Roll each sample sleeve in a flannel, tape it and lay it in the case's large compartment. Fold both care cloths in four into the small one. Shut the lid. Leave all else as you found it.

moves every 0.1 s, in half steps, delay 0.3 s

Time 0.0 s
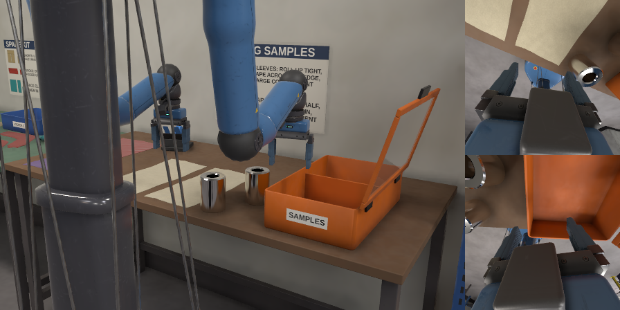C515 R544597571500600500595500467094e507561504 L454597617500600500595500467094e413558551

hold
B501502499
B503509497
B507518494
B511526491
B514534488
B516541485
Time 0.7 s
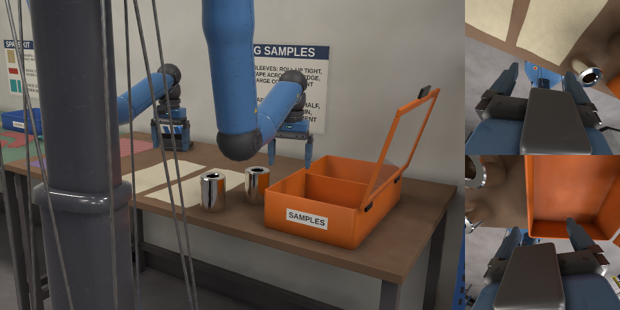C515 R543597572500600500594500467094e506561505 L453597618500600500594501467094e412558552

B519547483
B521552481
B523556480
B524559478
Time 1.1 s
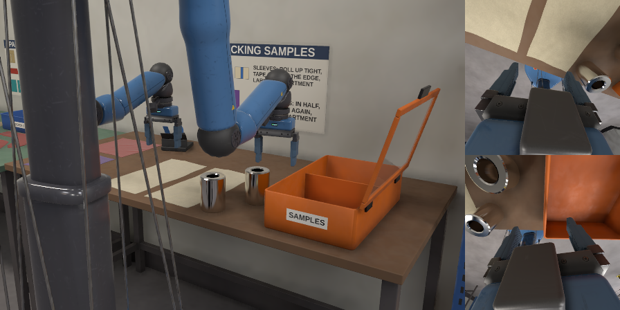C515 R533597579500600500593500463094e495561513 L445597629500600500593500463094e403558563

B525561478
B526562478
B526561478
B525560478
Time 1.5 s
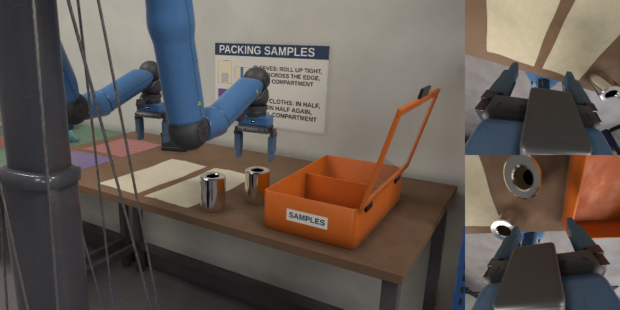C515 R518597592500600500590500457094e476561527 L433597647500600500590500457094e388558583

B523557479
B522553480
B520548482
B517543484
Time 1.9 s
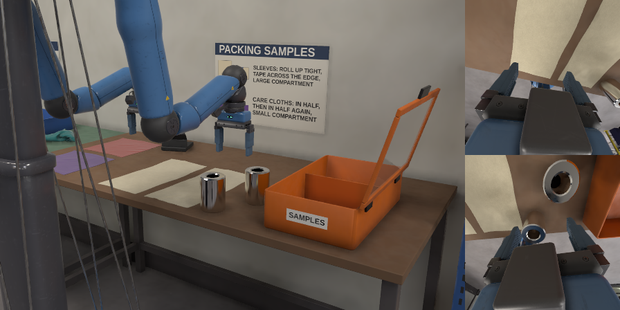C515 R503597607500600500587500451094e457561545 L422597668500600500587500451094e372558607

B514537487
B512529490
B509521493
B505512495
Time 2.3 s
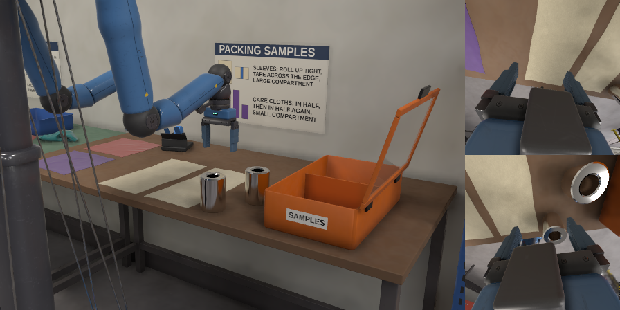C515 R492597619500600500584500446094e442561560 L415597684500600500584500446094e361558627

hold
hold
hold
hold
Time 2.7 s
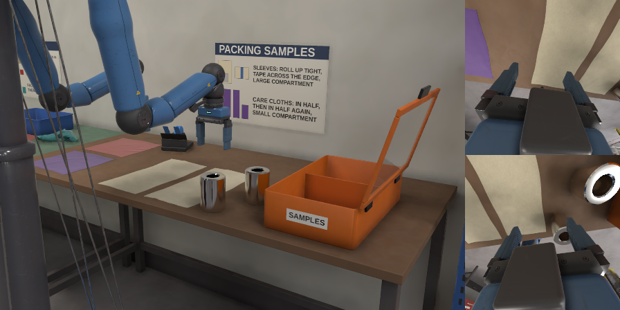C515 R488597624500600500583500445094e436561567 L412597691500600499583500445094e357558636

hold
hold
hold
hold
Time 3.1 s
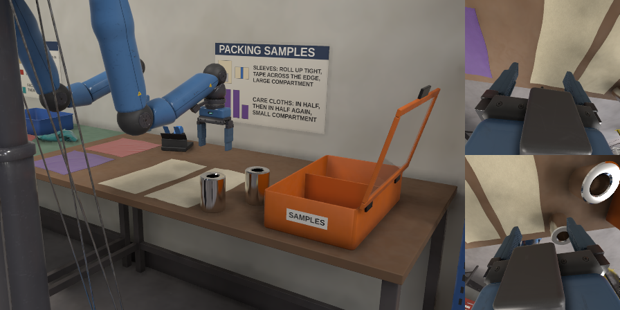C515 R489597622500600500583500445094e436561567 L413597689500600500583500445094e357558636

hold
R500500498500502498500 L498500496
R492500501500512494500 L487506489
R486500505503524488500 L475512482
